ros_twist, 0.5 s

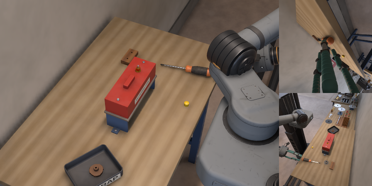R 241 -381 64, 89 15 -43, -42 -7 -90, 48. Base. Camera 70 694 1059, 28 -61 -74, -91 -42 0

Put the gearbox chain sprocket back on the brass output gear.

twist: {linear: {x: 0.130, y: 0.034, z: 0.029}, angular: {x: -0.62, y: 0.66, z: 0.81}}
gripper: {position: 0.038}
cmd_vel: {linear: {x: 0.000, y: 0.000}, angular: {z: 0.000}}
